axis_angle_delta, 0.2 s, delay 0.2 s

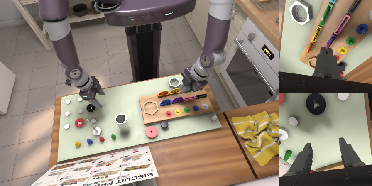R 398 -316 102, 6 21 -98, -96 27 0, 58. L 452 66 132, -11 -25 -96, 94 27 -18, 2. Base. Camera 824 -169 776, -53 5 -85, 19 98 -6

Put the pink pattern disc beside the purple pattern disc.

right position: -0.9 -7.1 -3.5; rotation: -0.97 0.25 0.04 12.7
left position: 0.4 4.5 -2.8; rotation: 0.25 -0.50 -0.83 19.9; gripper: 0.0
base: 0.0 0.0 0.0
